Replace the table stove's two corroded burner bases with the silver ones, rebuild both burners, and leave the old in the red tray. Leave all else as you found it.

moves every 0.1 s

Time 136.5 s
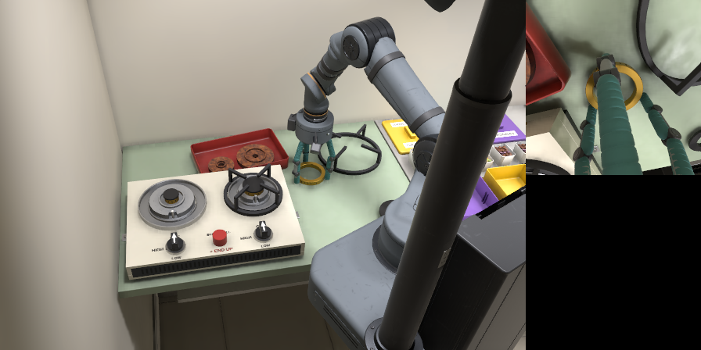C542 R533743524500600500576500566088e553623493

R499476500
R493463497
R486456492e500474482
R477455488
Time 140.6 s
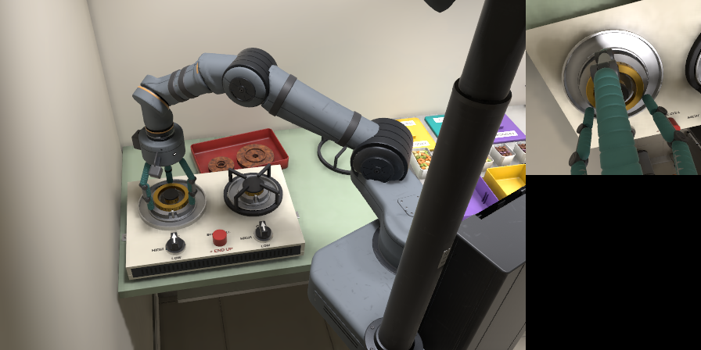C542 R441723478500600500576500566101e493626460

hold
R501489500
R503479500500500500503
R512477500
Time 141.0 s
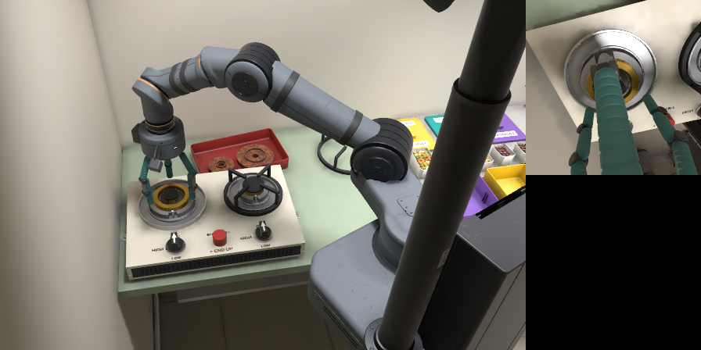C542 R442717478500600500575500566103e494623460

R522480501
R535487501e531482502
R547493502
R553496502
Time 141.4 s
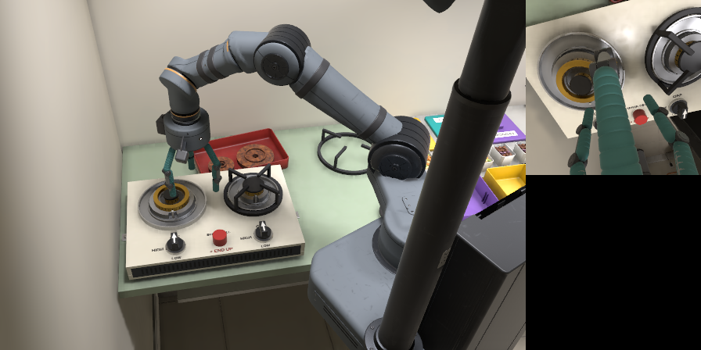C542 R459712479500600501575500566104e507614461

R554497502
R553499501
R553500502
R553501502
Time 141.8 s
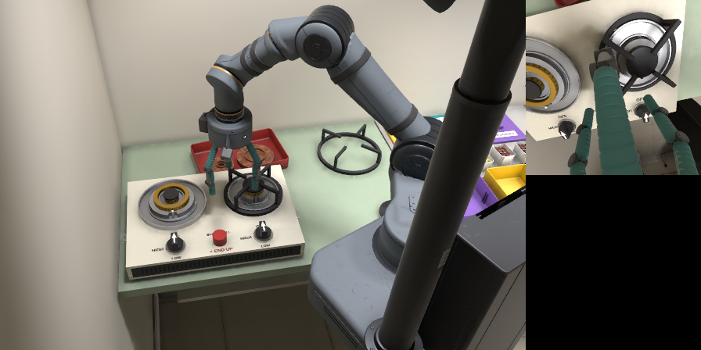C542 R483711480499600501576500566104e526604461

R554501502
R554500502
R553499502
R553500502
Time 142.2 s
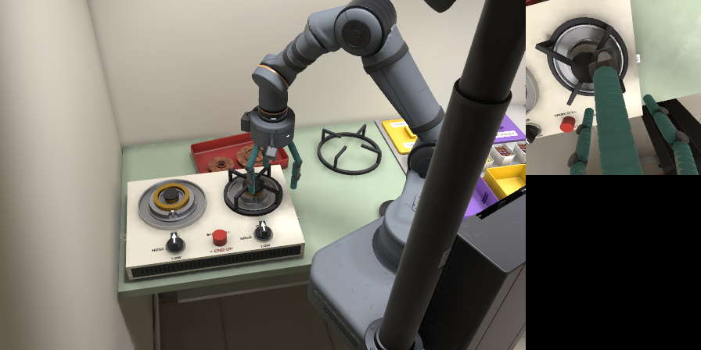C542 R507711481499600501576500566104e543598460

R553501502
R552501502
R552503502
R551510502e530500500
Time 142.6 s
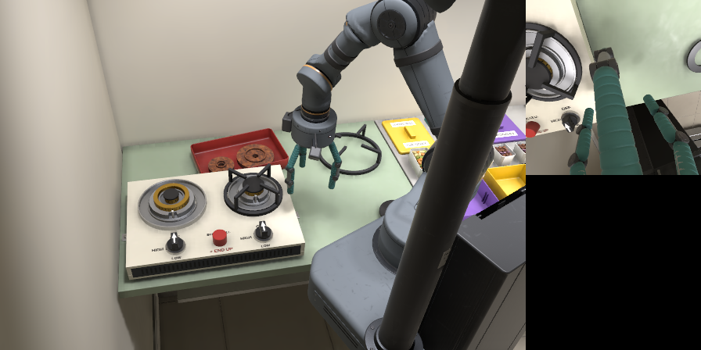C542 R530712482499600500576500566104e558593459

R551516502
R551518502
R549519502
R548519502
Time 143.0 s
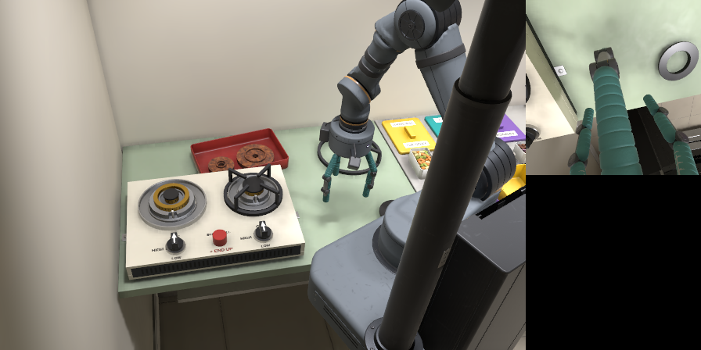C542 R552721484500600500576500566104e570595461

R549519502
R549519502
R549519502
R549519502
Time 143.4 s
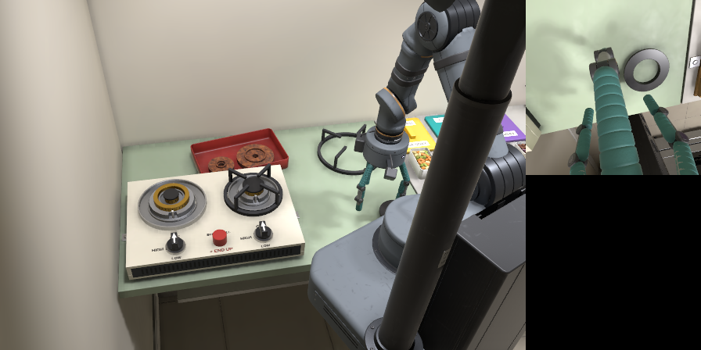C542 R574730485500600500576500566104e581599466

R547518502500500500500e532515509
R538515501
R527510501
R513505501
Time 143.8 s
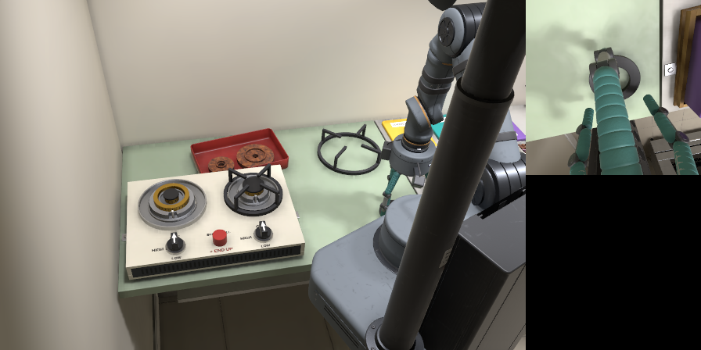C542 R589735486499600500576501565104e593604470

hold
hold
hold
R500508500
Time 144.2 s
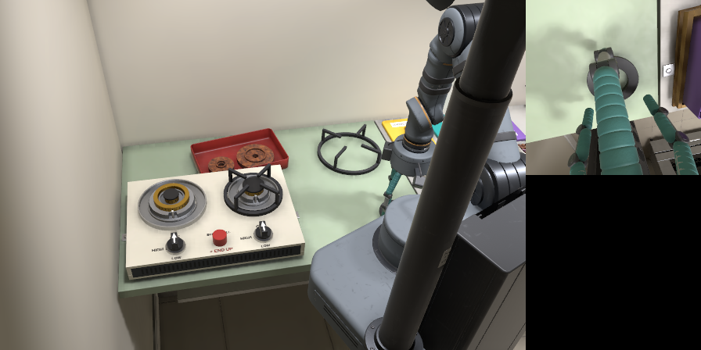C542 R589736486500600500576500566104e593605470

R500517500
R500519501
R500515500
R500508500
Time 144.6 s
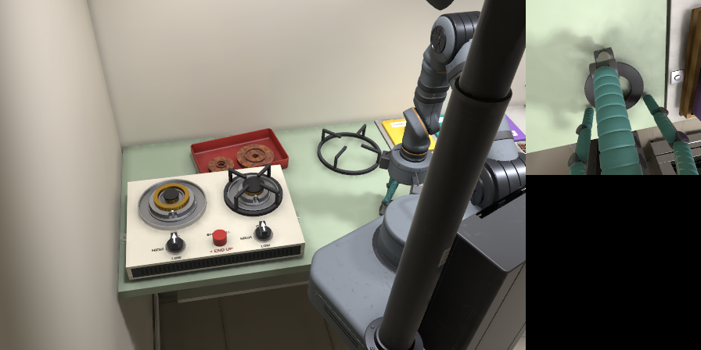C542 R589743486500600500576500566104e592611474

hold
R500500500
R500500500500500500460
R500500500500500500460
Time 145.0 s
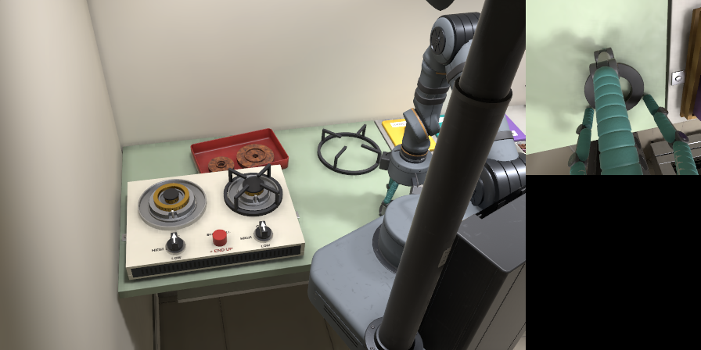C542 R589743486500600500576500566101e592611474

R500500500500500500460
R500500500500500500460
R500500500500500500490
R500500500500500500490
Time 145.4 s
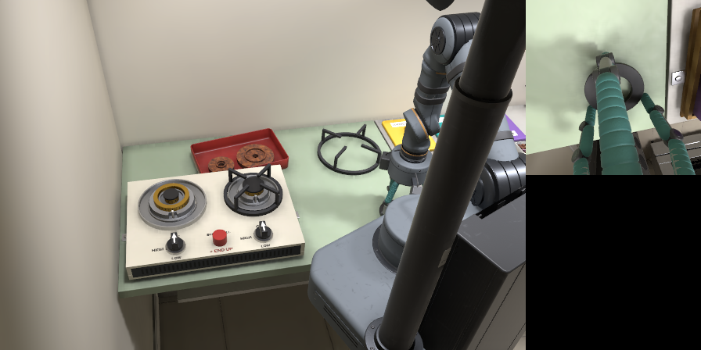C542 R589743486500600500576500565092e592611474

R500500500500500500490
hold
hold
hold
R497490500
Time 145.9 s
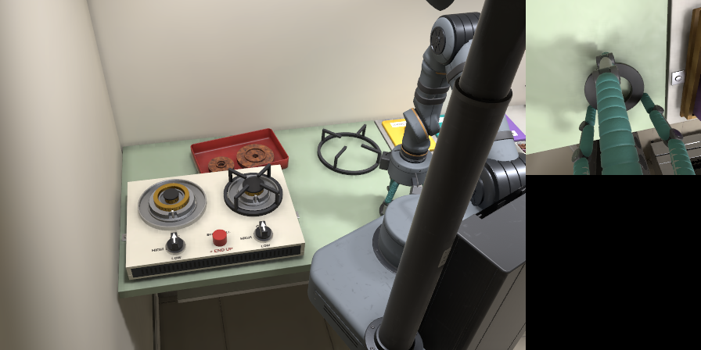C542 R589743486500600500576500565092e592611474

R491481499
R478477499
R465477498
R456477498
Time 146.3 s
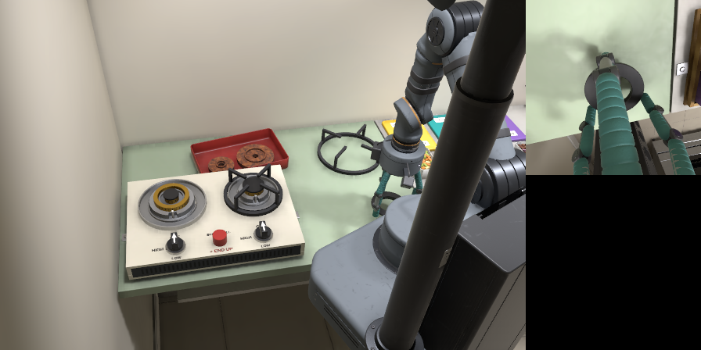C542 R580734485500600500576500565092e586603470

R453479498
R452479498
R451479498
R451479498
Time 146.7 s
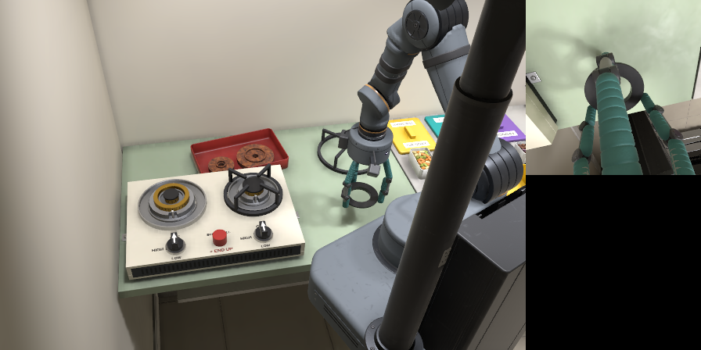C542 R559724484500600500576500565092e573597464

R452479498
R452479498
R453480499
R452481499
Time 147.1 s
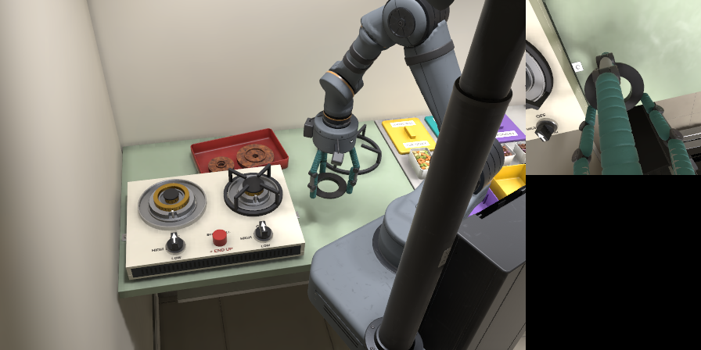C542 R537715483500600500576500565092e563593460

R451484498
R449490498e472506500
R448496498e470509501
R448498498e468510502
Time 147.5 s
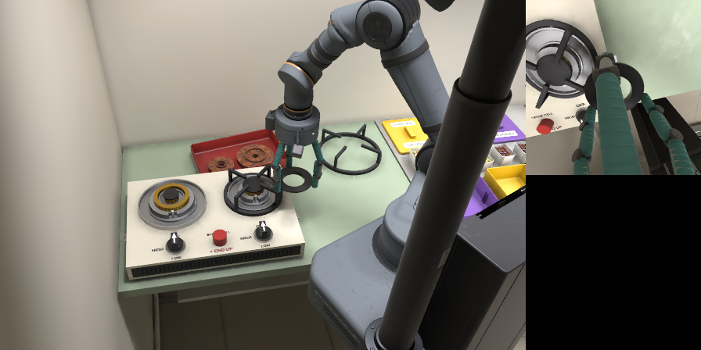C542 R515711482500600499576500565092e550595460

R448499498
R448500498
R448500498
R448499499
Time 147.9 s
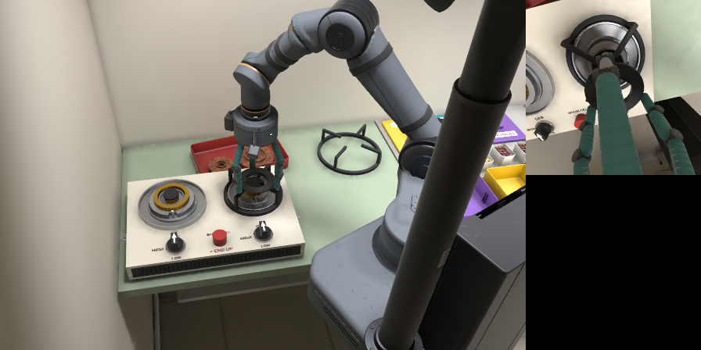C542 R492710480501600499576500565092e534600461

R447499499
R448500498
R448501498
R448501498
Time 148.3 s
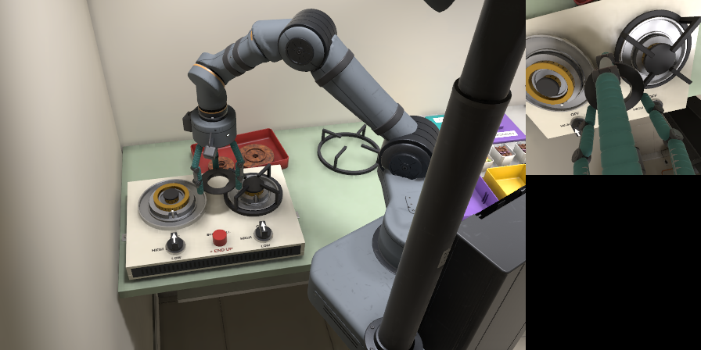C542 R471710479501600499576500565092e516608461

R449502498
R450504498
R454506498
R466509499
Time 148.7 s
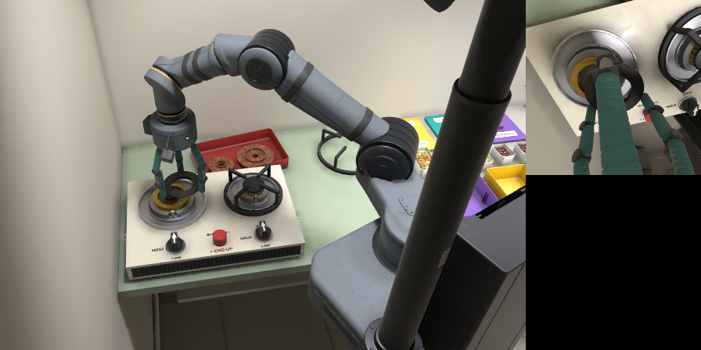C542 R447713478501600499576500566092e498617460

R481512500
R493508500
R499502500
hold
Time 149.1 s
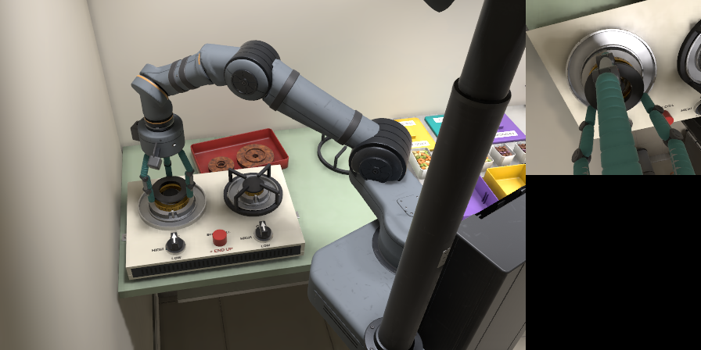C542 R441716478500600500575500566092e494621460

hold
R500504500
R500508500
R500509500
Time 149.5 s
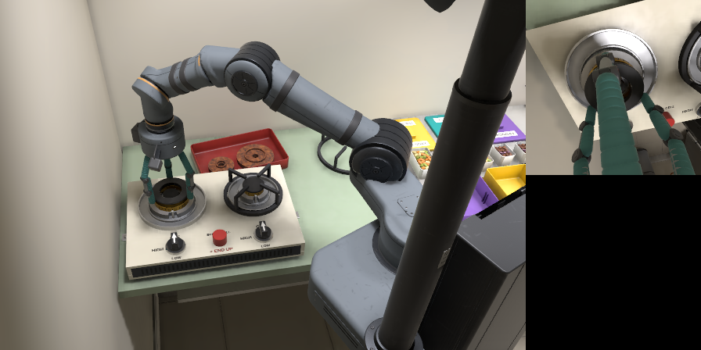C542 R442717477500600500575500566092e494622460

R500507500
R501505500
R500504500
hold
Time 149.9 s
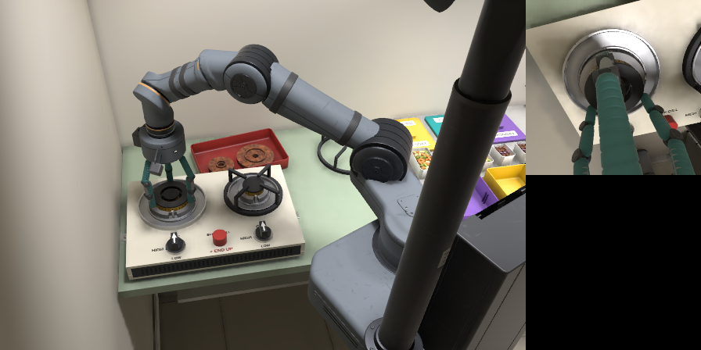C542 R442721477500600500575500566092e493624460

hold
hold
R500500500500500500513
hold
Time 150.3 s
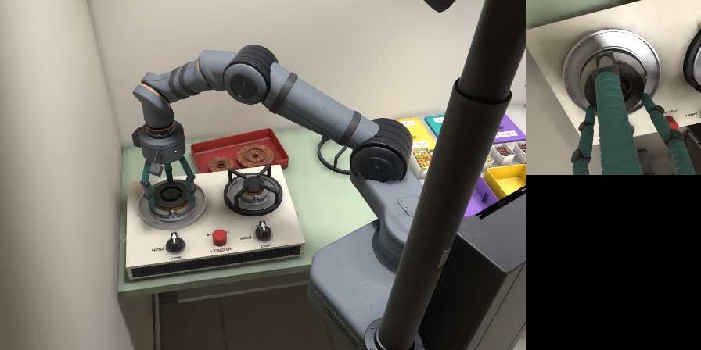C542 R441721477500600500576500566097e493624460

hold
hold
hold
hold
R501490501e504497500
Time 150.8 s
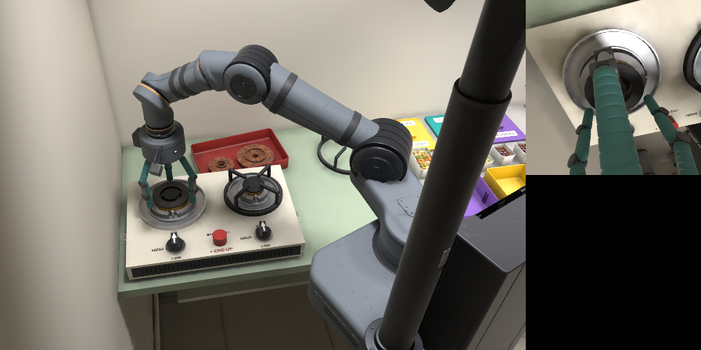C542 R441721477500600500575500566105e493624460

R503479502500500500460e506491500
R511477505500500500460e511485502
R520481508500500499460e517484504
R532488515500499499460
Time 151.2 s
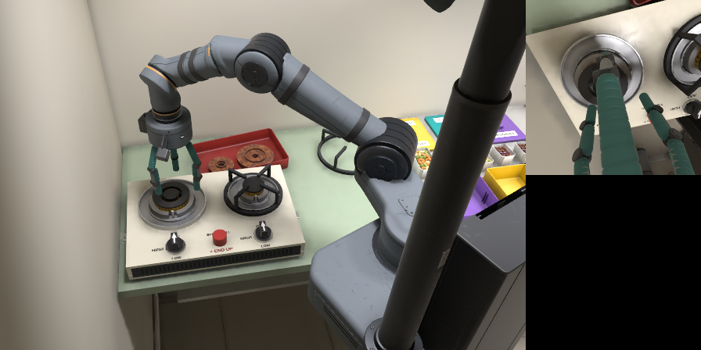C542 R448711480500600500575500566086e498618461

R542493520500498500460
R547496522500498500460
R549498522499498499461
R547500522499497499500
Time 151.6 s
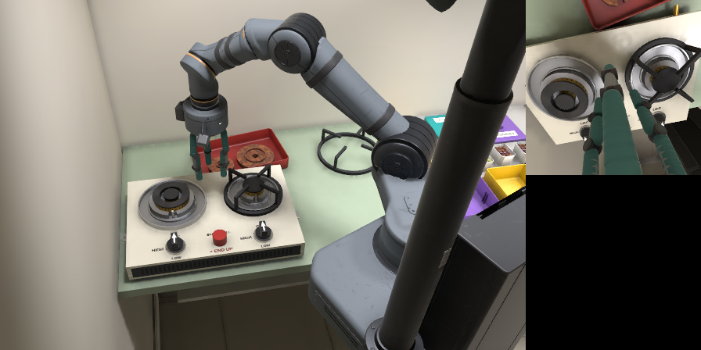C542 R468710491500600500573500568050e514611466

R547500522500497500500
R548500522500497500500
R549499522500497499500
R547500522499497499500
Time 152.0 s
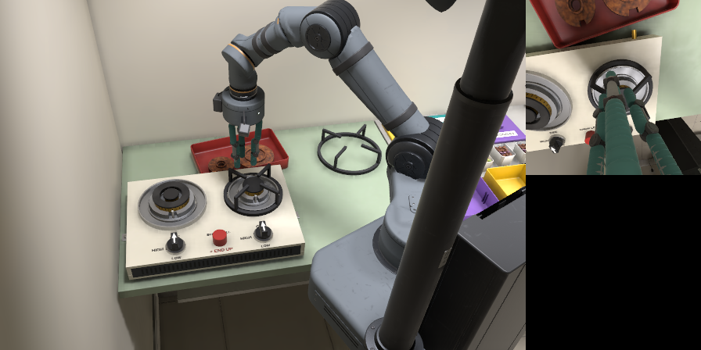C542 R487710499499600500570500572034e529606471

R547500522499497499500
R548500523500497499500e533497509
R548500523500497499500
R548501522500497500500
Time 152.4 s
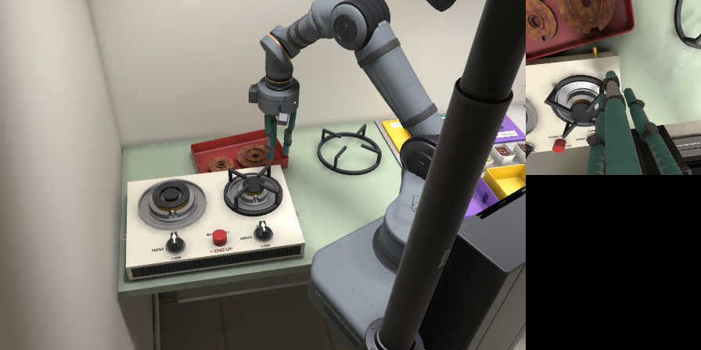C542 R510710511500600500566500575034e543604476

R547502522500497500500
R547505522500497499500
R547509522500497499500
R546511521500498500500
